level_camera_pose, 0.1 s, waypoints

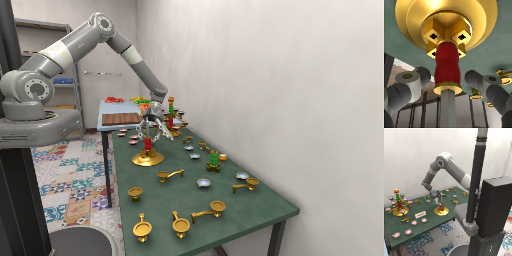R -215 340 922, -12 84 -52, 96 -4 -28, 43, tips 0 -34 176, 30 125 157, 0 32 178, -30 125 157. Base. Camera 455, 1 28 96, 100 -5 0
R446585480488584448596496472043t500500500i500500500m500500500r500500500 B500500500

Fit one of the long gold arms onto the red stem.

R446582481488584448596496472044t500499500i500501499r500501499
